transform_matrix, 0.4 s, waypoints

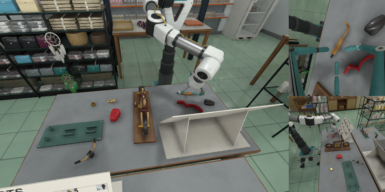R 581 -49 856, -48 12 -87, 84 -21 -50, 56, tips 0 -34 178, 30 17 178, -30 17 178. Base. Camera 1154 -423 1411, -71 11 -69, 15 99 0
matrix: 0.243 0.841 -0.484 0.581 0.970 -0.212 0.119 -0.049 -0.003 -0.498 -0.867 0.856; gripper: 0.056; thumb: 0.000 -0.034 0.178; index: 0.030 0.017 0.178; middle: -0.030 0.017 0.178
base: 0.000 0.000 0.000

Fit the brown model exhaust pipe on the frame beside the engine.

matrix: 0.244 0.840 -0.484 0.581 0.970 -0.213 0.119 -0.049 -0.003 -0.499 -0.867 0.856; gripper: 0.053; thumb: 0.000 -0.029 0.183; index: 0.030 0.017 0.179; middle: -0.030 0.017 0.179
